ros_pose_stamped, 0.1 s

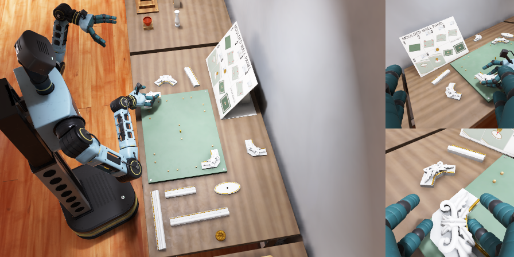R 466 41 97, 77 35 -54, 42 -91 1, 72, tips 19 -44 131, 19 44 131, -19 30 131, -19 -30 131. L 397 284 349, 69 -66 -29, -72 -65 -24, 112, tips 19 66 131, 19 -66 131, -19 -66 131, -19 66 131. Base. Camera 133 -985 1486, 26 46 -85, 87 -49 1
right_pose: {position: {x: 0.4658, y: 0.0408, z: 0.0969}, orientation: {x: -0.856, y: -0.190, z: -0.471, w: 0.100}}
right_gripper: {position: 0.0720}
right_thumb: {thumb_x: 0.0186, thumb_y: -0.0441, thumb_z: 0.1312}
right_index: {index_x: 0.0186, index_y: 0.0442, index_z: 0.1311}
right_middle: {middle_x: -0.0186, middle_y: 0.0301, middle_z: 0.1313}
right_ring: {ring_x: -0.0186, ring_y: -0.0301, ring_z: 0.1314}
left_pose: {position: {x: 0.3975, y: 0.2838, z: 0.3493}, orientation: {x: 0.701, y: -0.394, z: 0.576, w: 0.149}}
left_gripper: {position: 0.1117}
left_thumb: {thumb_x: 0.0186, thumb_y: 0.0661, thumb_z: 0.1310}
left_index: {index_x: 0.0186, index_y: -0.0662, index_z: 0.1310}
left_middle: {middle_x: -0.0186, middle_y: -0.0662, middle_z: 0.1310}
left_ring: {ring_x: -0.0186, ring_y: 0.0661, ring_z: 0.1310}
base: {forward: 0.0000, left: 0.0000, turn_left: 0.000}

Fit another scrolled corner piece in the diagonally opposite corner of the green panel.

right_pose: {position: {x: 0.4679, y: 0.0400, z: 0.0958}, orientation: {x: -0.856, y: -0.190, z: -0.469, w: 0.101}}
right_gripper: {position: 0.0724}
right_thumb: {thumb_x: 0.0186, thumb_y: -0.0445, thumb_z: 0.1317}
right_index: {index_x: 0.0186, index_y: 0.0441, index_z: 0.1315}
right_middle: {middle_x: -0.0186, middle_y: 0.0115, middle_z: 0.1263}
right_ring: {ring_x: -0.0186, ring_y: -0.0112, ring_z: 0.1264}
left_pose: {position: {x: 0.4004, y: 0.2826, z: 0.3484}, orientation: {x: 0.702, y: -0.394, z: 0.575, w: 0.149}}
base: {forward: 0.0006, left: -0.0002, turn_left: -0.002}
